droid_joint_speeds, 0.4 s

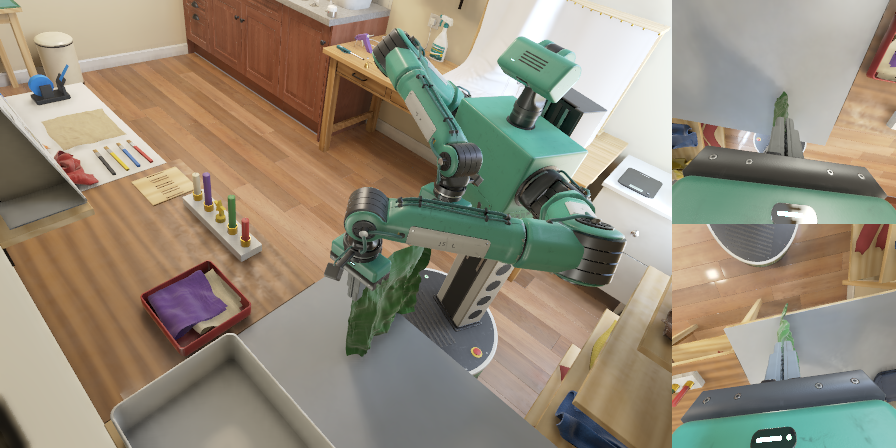R joints 125 -8 -101 90 122 -70 -111, 421 214 1068, 5 10 -99, -39 92 7, 2. L joints 121 38 -119 75 115 -92 54, 673 325 1074, -7 4 -100, 40 -92 -6, 2. Torso joints 572. Base. Camera 983 761 1727, -35 -65 -67, -92 36 14

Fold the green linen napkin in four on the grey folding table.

[-0.13, 0.26, -0.11, 0.27, -0.15, 0.20, -0.01, 1.00, -0.12, -0.25, -0.06, -0.11, 0.01, 0.09, 0.09, 1.00, -0.002, 0.000, 0.000, 0.000]
